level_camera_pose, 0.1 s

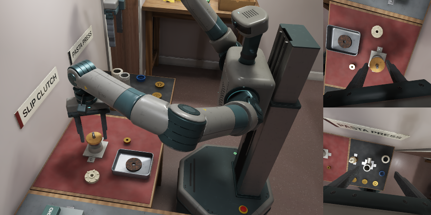R -177 518 1095, 0 100 0, 10 0 100, 128. L -215 702 675, 0 100 0, -97 0 -23, 67. Base. Camera 770, 2 64 77, 100 -4 0
R456630524500600500510500600128 L446675419500600500403500477067 B500500500

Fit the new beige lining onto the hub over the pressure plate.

L446673419500600500403500477067
